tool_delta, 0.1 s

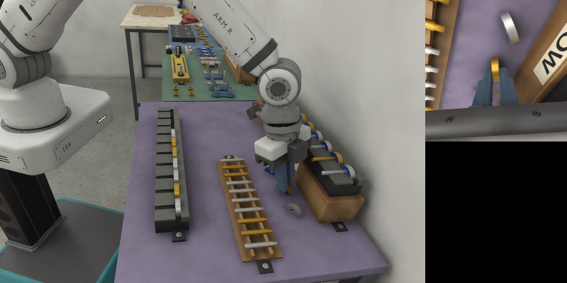R 181 380 408, 24 96 -11, 80 -14 58, 9. Camera 404, 4 57 82, 100 -7 0

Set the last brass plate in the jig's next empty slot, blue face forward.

R497502490500500500491
